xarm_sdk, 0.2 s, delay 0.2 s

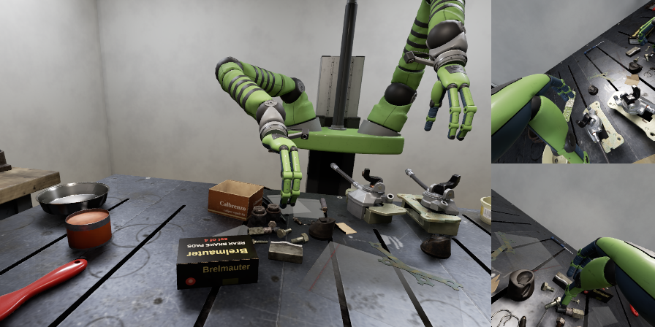R 875 -203 76, 43 10 -90, 87 21 44, 38, tips 15 15 146, 23 67 144, 6 67 144. L 678 143 217, 0 0 -100, -100 0 0, 118, tips 15 27 141, 23 -110 144, 6 -110 144. Camera 1406 -187 279, -95 -18 -24, -20 98 4
right.set_servo_cartesian([875.4, -202.6, 75.8, 153.8, 0.3, 103.5])
right.set_gripper_position(271)
right.move_thumb(14.8, 14.5, 146.5)
right.move_index(22.9, 67.0, 143.7)
right.move_middle(6.0, 67.2, 143.6)
left.set_servo_cartesian([678.1, 142.8, 216.9, 179.9, 0.0, -90.0])
left.set_gripper_position(850)
left.move_thumb(15.1, 27.5, 140.9)
left.move_index(23.2, -110.3, 143.8)
left.move_middle(6.1, -110.3, 143.7)

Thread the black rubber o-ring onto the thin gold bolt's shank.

right.set_servo_cartesian([801.8, -194.1, 46.4, 156.0, 0.0, 107.1])
right.set_gripper_position(284)
right.move_thumb(14.8, 13.2, 146.4)
right.move_index(22.9, 67.8, 143.6)
right.move_middle(6.0, 68.0, 143.6)
left.set_servo_cartesian([678.5, 142.5, 216.8, 179.9, 0.0, -90.0])
